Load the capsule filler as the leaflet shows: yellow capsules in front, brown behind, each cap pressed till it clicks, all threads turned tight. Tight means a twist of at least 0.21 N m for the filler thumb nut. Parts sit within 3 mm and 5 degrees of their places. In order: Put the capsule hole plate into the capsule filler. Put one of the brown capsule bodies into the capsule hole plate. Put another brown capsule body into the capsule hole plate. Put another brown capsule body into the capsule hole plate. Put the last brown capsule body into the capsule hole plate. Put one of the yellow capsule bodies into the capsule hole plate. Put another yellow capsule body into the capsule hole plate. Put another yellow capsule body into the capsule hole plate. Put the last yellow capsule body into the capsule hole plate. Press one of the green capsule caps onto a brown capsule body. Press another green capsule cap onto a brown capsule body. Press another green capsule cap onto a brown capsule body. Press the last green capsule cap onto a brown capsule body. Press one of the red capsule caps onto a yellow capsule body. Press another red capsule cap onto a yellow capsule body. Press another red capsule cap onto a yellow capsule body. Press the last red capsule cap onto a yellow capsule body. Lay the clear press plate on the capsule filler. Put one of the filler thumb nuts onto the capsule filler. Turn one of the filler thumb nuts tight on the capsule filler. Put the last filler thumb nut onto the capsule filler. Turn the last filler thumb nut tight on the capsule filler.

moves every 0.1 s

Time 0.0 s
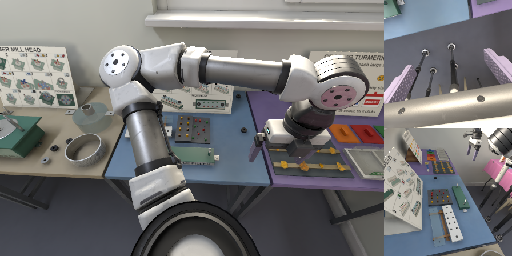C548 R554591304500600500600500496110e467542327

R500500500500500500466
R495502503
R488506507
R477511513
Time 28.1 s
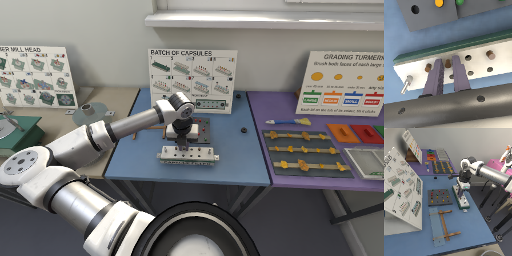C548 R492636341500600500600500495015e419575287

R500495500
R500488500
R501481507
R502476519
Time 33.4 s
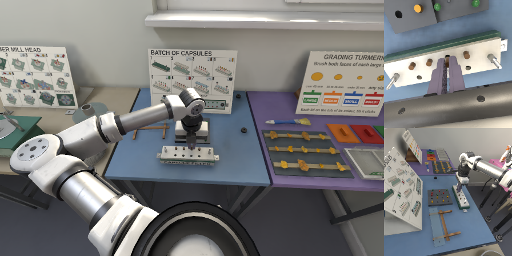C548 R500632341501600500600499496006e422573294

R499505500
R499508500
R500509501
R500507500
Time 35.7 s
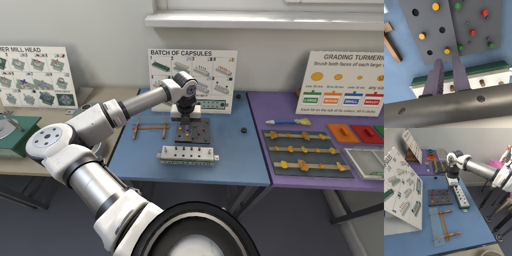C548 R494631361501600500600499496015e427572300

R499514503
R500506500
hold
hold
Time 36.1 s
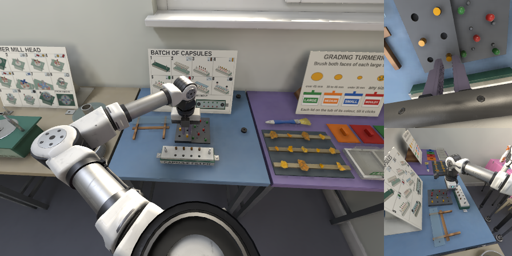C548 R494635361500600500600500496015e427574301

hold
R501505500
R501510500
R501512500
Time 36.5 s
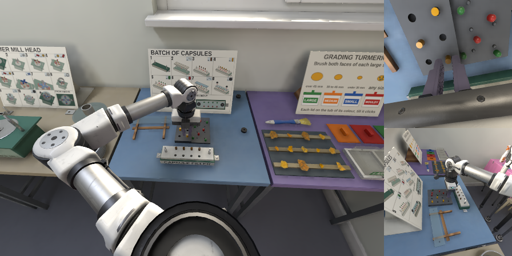C548 R494638361501600500600499496015e427575301

R501511500
R500507500
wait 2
R500500500500500500494
hold
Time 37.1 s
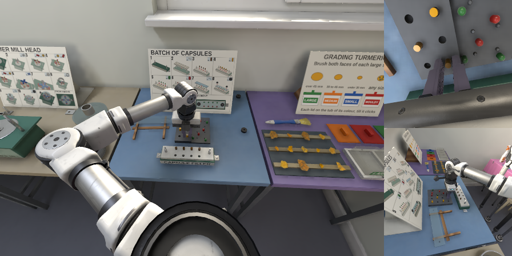C548 R494640361500600500600500496015e427576301

hold
hold
hold
R500500500500500500497
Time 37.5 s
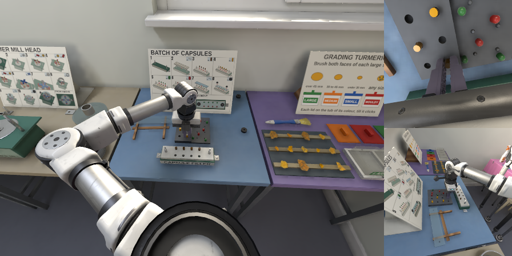C548 R494640361500600500600500496008e427576301

hold
hold
R500498500
R500492500e500499500
R500484499e500495500
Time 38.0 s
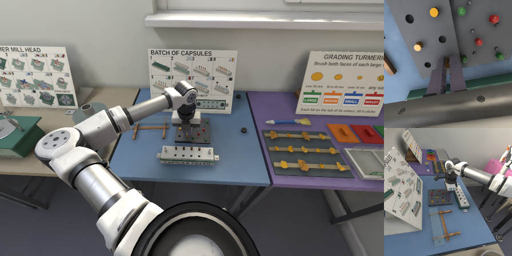C548 R494639361500600500600500496008e427576301

R499473497e498488498
R497465493
R492467479
R486475466
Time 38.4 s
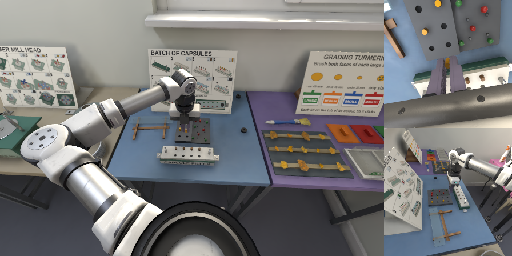C548 R493626357500600501600500496008e425570297

R482486458
R481497455
R483511459
R486522467
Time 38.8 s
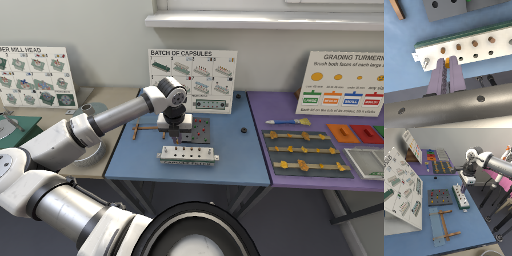C548 R485624339500600501600500496007e416569280

R492525481
R497520494
R500512499499500500497
hold
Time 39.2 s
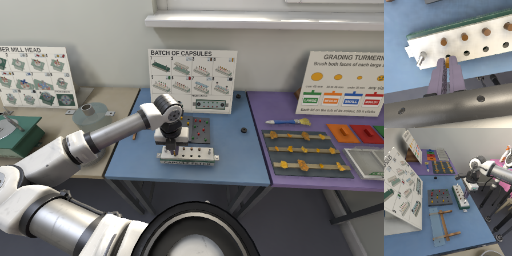C548 R483632334501600500600499496007e415574275

hold
hold
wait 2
R500503501
R500507501e499507499
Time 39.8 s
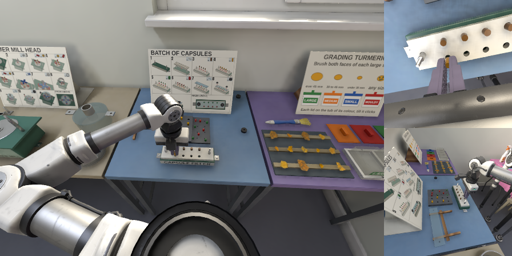C548 R483633334501600500600499496006e415574275

R500509501
R500508500
R500505500
hold
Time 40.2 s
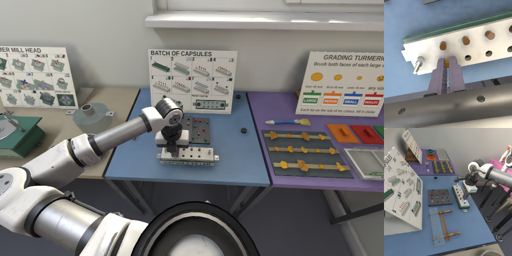C548 R483636334501600500600499496006e415576275

hold
R500500500500500500509
hold
hold
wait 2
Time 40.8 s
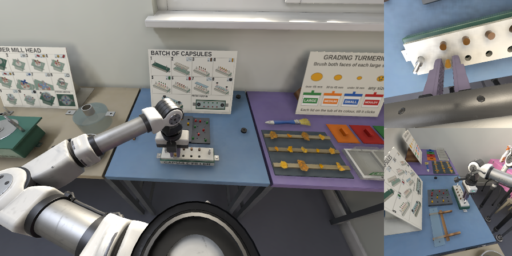C548 R483636334501600500600499496015e415576275

hold
R500499500
R500492500
R500484502
R501478513
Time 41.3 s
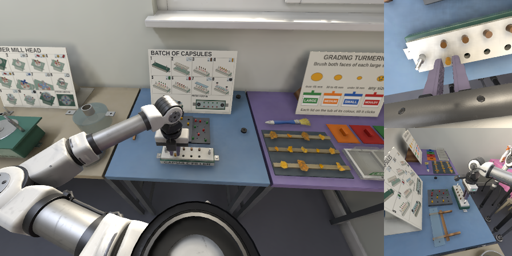C548 R483633335501600500600499496015e415575276

R503476526
R504484539
R504493547
R504498551
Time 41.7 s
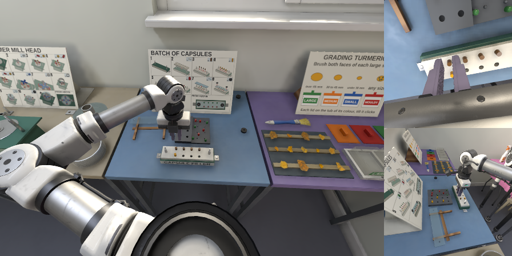C548 R484626350501600499600499496015e419571288

R504501550
R504511544
R503520536e514514523
R502523521
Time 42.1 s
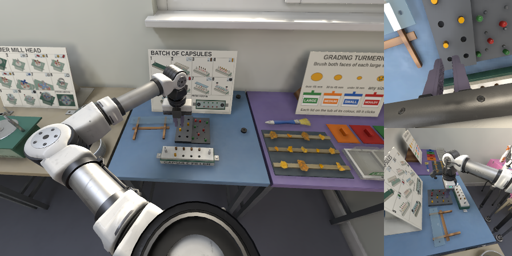C548 R486630369501600499600499496015e427573301

R500520508
R499512501
R500504500
hold
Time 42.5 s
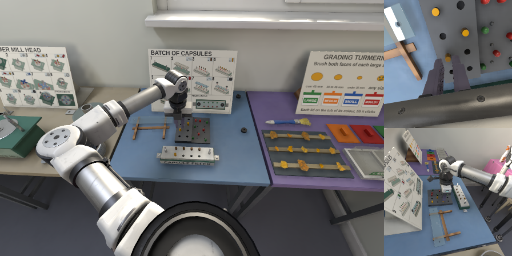C548 R486635371500600500600500496015e428575302

hold
R500505500
R500510500
R499512500
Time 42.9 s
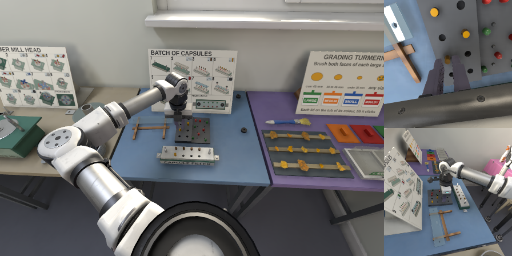C548 R486638371500600500600500495015e428576302

R499511500
R500507500
hold
hold
R500500499500500500494
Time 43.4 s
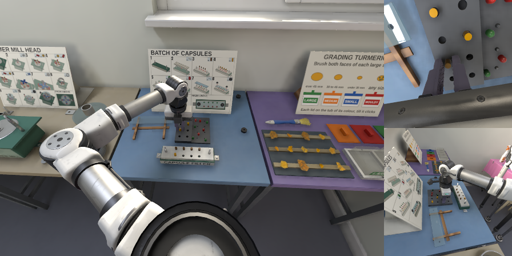C548 R486640371500600500600500496015e428578302

hold
R500500500
hold
R500500500500500500497
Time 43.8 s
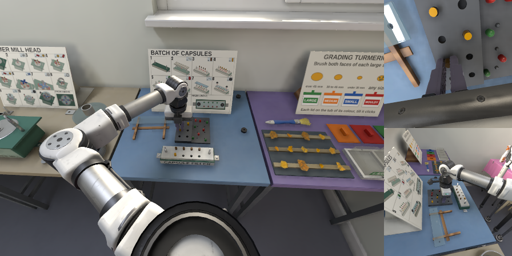C548 R486640371500600500600500496009e428578302

hold
R500499500500500500497
R500492500
R501482500
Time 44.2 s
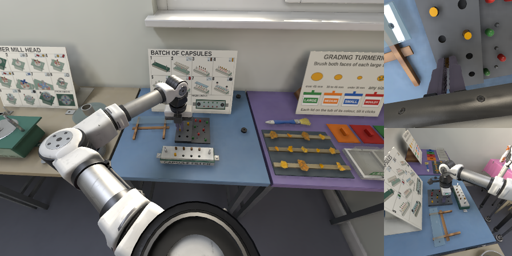C548 R486639371500600500600500496006e428577302

R502471497
R505464491
R511467478
R519476466
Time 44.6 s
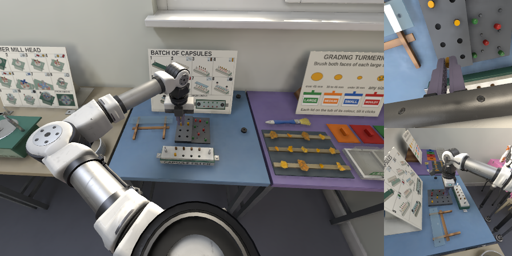C548 R488625366500600500600500496006e427570300

R523488458
R525496455500500500500
R526500453
R526503454e498503497
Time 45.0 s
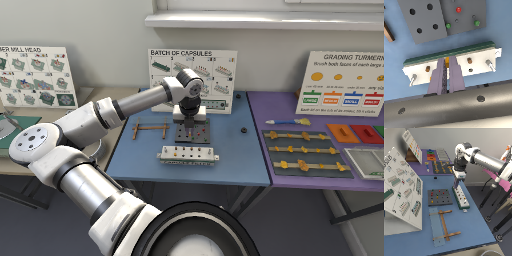C548 R499622347500600501600500496006e424567297

R523512459e500508500
R519521467e501511502
R511523481e501512502
R504520493
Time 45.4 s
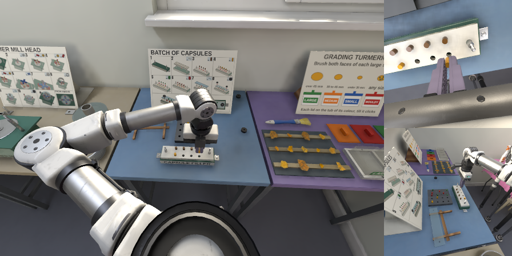C548 R507629333500600500600500496006e424571297

R501512499
hold
R500500500
hold
R500501500
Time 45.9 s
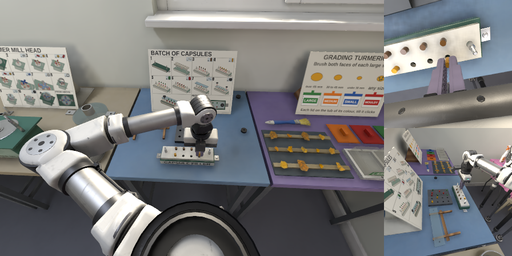C548 R507632333501600500600499496006e424573297

R500504500
R499507500
R499509499
R500508499
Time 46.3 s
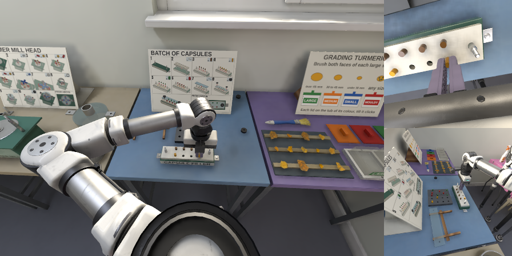C548 R507635333501600500600499496006e424575297

R500505500
hold
hold
R500500500500500500509
hold
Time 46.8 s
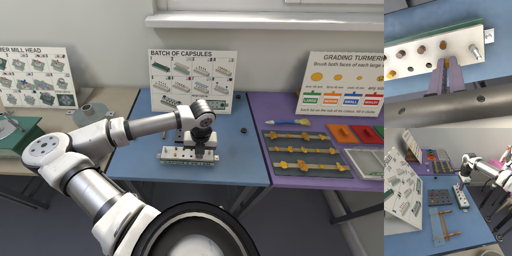C548 R507636333501600500600499496006e424575296

hold
hold
R500499500
R500492500
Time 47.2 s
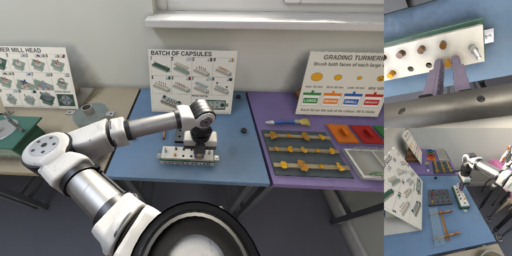C548 R507636333501600500600499496015e424575296

R499484502
R497478513
R494477526
R491484538
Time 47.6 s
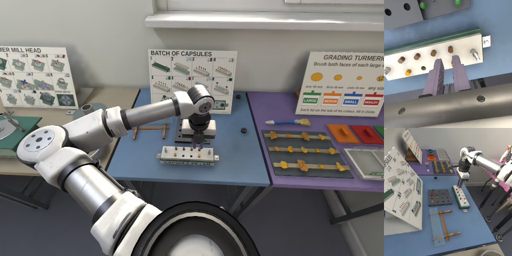C548 R505627341501600500600499496015e425571298

R489492546
R487498549
R487500550
R487500550
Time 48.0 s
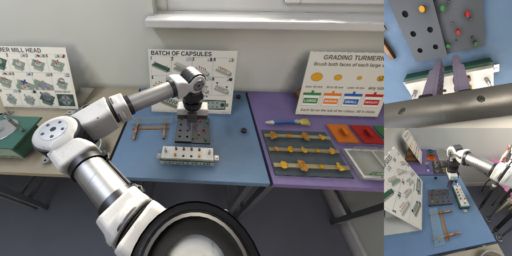C548 R500626362501600499600499496015e429570304

R488502549
R490511543e514510517
R491520535
R495523521
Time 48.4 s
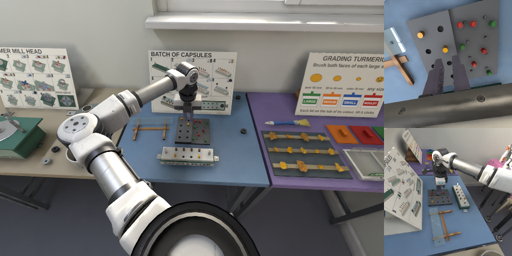C548 R495633379501600499600499496015e435574311

R498520507
R500511501
R500504500
hold
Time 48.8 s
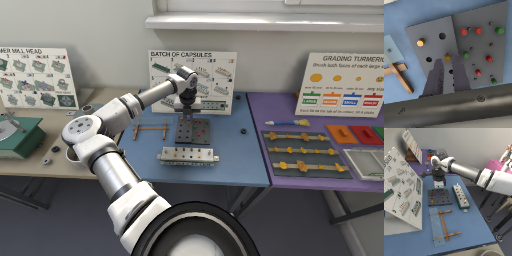C548 R495637379500600500600500496015e436576311

hold
R499505500
R499510500
R500513500
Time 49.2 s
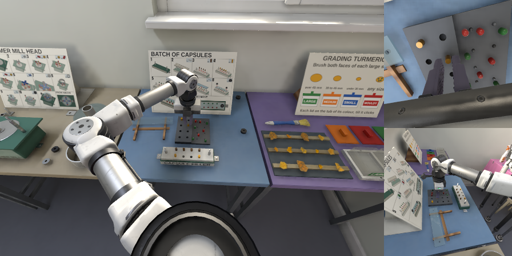C548 R495639379500600500600500496015e436577311

R500511500
R500506500
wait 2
R500500500500500500494
hold
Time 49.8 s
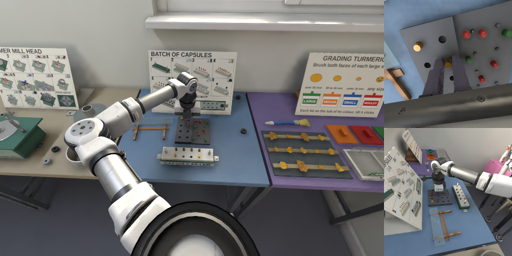C548 R495642379500600500600500496015e436579311

hold
R500500500500500500497
hold
hold
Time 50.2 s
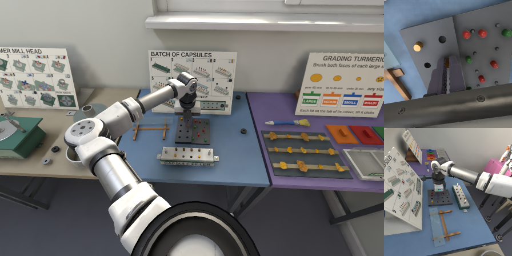C548 R495642379500600500600500496007e436579311

R500496500
R500487500500500500497
R500476497
R500464493
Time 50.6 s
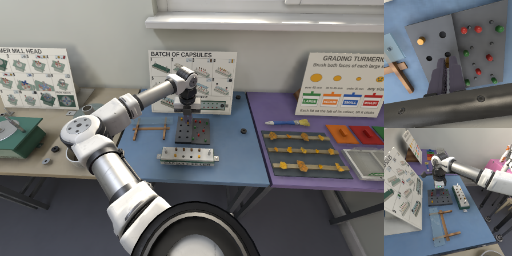C548 R495634378500600500600500496006e435576311

R498464481
R497472465
R495484453
R495493448
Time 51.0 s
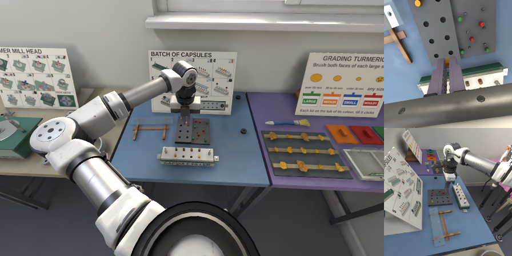C548 R493624363500600501600500496006e429569303

R495499445e478504467
R495501445
R495507448
R496516454
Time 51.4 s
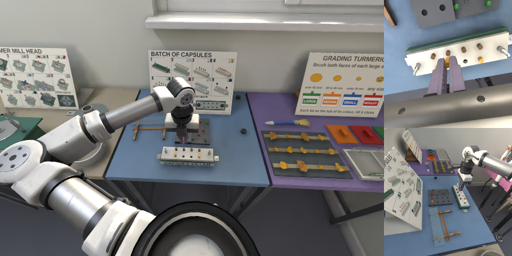C548 R492625340500600501600500496006e420571288

R497523467
R499524484
R500518495
hold
